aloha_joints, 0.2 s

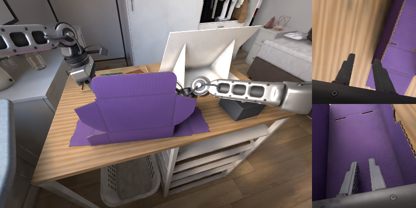R joints 72 45 -92 96 -65 42 -58, 451 -53 841, 3 74 -67, 100 -1 2, 20. L joints 102 28 -111 68 -64 73 -52, 556 152 916, 0 -21 -98, -100 -6 2, 34. Torso joints 363. Base. Head -8 44. Camera 120 -11 1240, 71 -10 -69, -14 -99 0
[1.772, 0.496, -1.932, 1.181, -1.122, 1.281, -0.916, 0.31, 1.261, 0.791, -1.600, 1.684, -1.132, 0.738, -1.016, 0.18, 0.363, 0.000, 0.000, 0.000, -0.140, 0.768]

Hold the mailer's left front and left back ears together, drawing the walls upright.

[1.769, 0.492, -1.932, 1.172, -1.121, 1.283, -0.920, 0.31, 1.286, 0.765, -1.659, 1.680, -1.201, 0.744, -0.928, 0.18, 0.362, 0.000, 0.000, 0.000, -0.140, 0.767]
